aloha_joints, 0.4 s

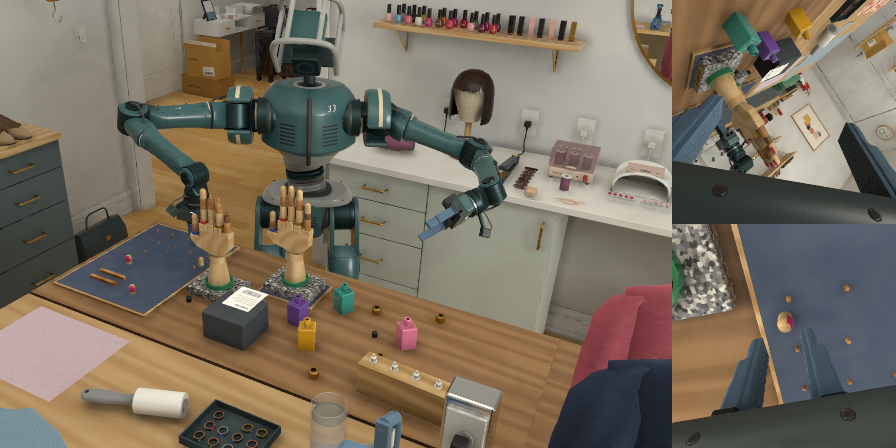R joints 104 67 -119 117 -92 73 76, 390 -304 81, 0 0 -100, -45 -89 0, 29. L joints 54 66 -51 80 139 -62 -123, 546 304 212, 37 -85 -38, 72 0 70, 100. Torso joints 437. Base. Camera 2016 -13 960, -89 5 -45, 4 100 3
[0.948, 1.158, -0.898, 1.395, 2.423, -1.082, -2.148, 0.91, 1.822, 1.169, -2.082, 2.039, -1.607, 1.277, 1.319, 0.27, 0.437, 0.000, 0.000, 0.000]

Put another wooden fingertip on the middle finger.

[0.948, 1.158, -0.898, 1.395, 2.423, -1.082, -2.148, 0.91, 1.817, 1.172, -2.081, 2.040, -1.612, 1.275, 1.261, 0.27, 0.437, 0.000, 0.000, 0.000]
